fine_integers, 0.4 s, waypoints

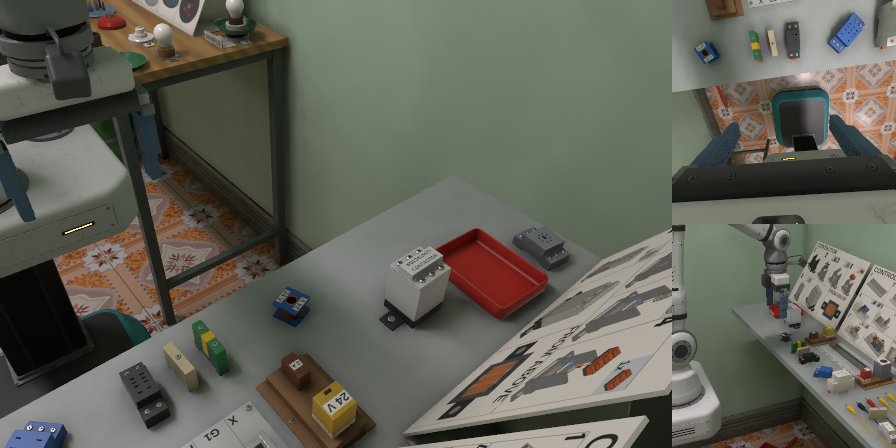R 416 108 203, 0 0 -100, 0 -100 0, 110. Camera 880 29 502, -59 50 -63, 62 79 4
41562,10832,20258,31415,1,0,11000

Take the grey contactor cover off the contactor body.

42037,11605,20037,31406,692,5,7000
